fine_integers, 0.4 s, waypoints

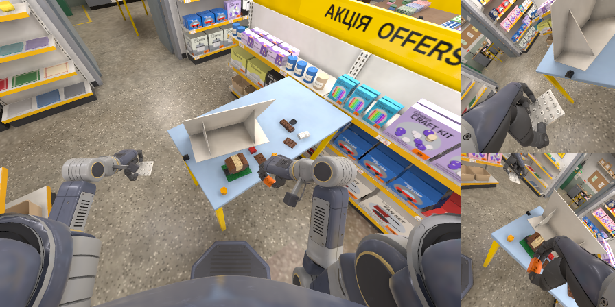R 357 -143 976, 0 0 -100, 71 70 0, 27, tips 15 27 124, 23 68 125, 6 69 125, -10 43 56, -22 42 51. L 437 361 917, 1 0 -100, -100 0 -1, 30, tips 16 -16 108, 16 -78 108, 6 -45 63, -10 -43 56, -22 -42 51. Base. Head 0 56. Camera 116 -12 1513, 55 1 -83, 0 -100 -1
35692,-14291,97600,12092,28979,71,2662,1512,2699,12433,2346,6840,12498,574,6882,12458,-1036,4264,5601,-2200,4189,5112,43706,36137,91672,-22184,22149,-29,3007,1573,-1631,10773,1581,-7782,10810,647,-4493,6260,-1010,-4333,5570,-2197,-4175,5069,0,0,0,9,9765

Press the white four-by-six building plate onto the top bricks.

35757,-14135,97432,12182,28987,-7,1268,1512,4299,12033,2241,5926,12282,601,6127,12181,-1055,4292,5575,-2135,4108,5079,43709,36245,91434,-22228,22139,-65,1494,1619,-2553,10590,1687,-6823,10561,646,-4495,6252,-1023,-4360,5558,-2157,-4176,5063,3069,-10520,1453,10,9760
